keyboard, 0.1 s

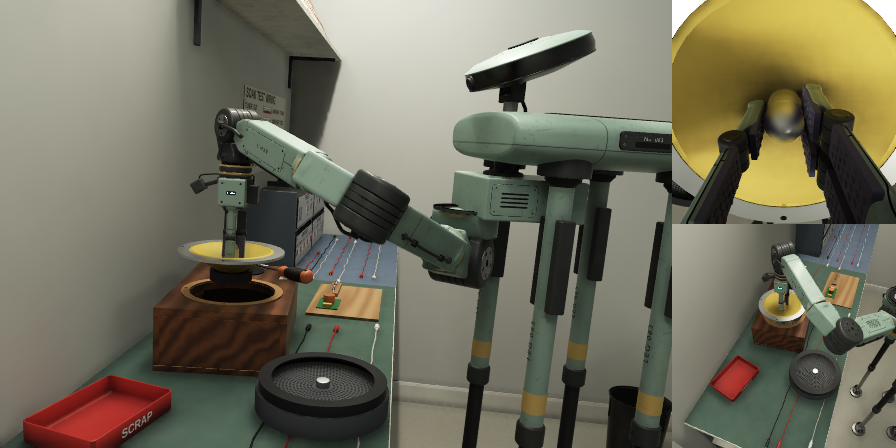R -192 240 1110, -1 100 -1, -1 1 100, 27. Base. Camera 462, 1 15 99, 100 -7 0

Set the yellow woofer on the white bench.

> d2 f3 s29 x9
